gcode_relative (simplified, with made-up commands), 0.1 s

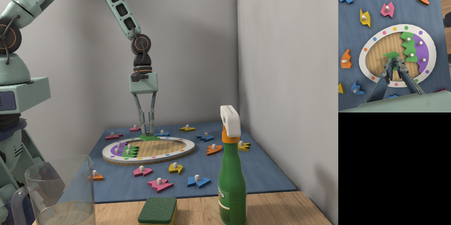R 459 22 84, 2 -21 -98, -100 -5 -1, 11. Base. Camera 542 -1088 373, -1 98 -21, 100 -1 -6

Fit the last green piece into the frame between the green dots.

G91 G1 X-14.7 Y15.1 Z-3.2 A0.0 B-0.2 C-6.4 S0.0
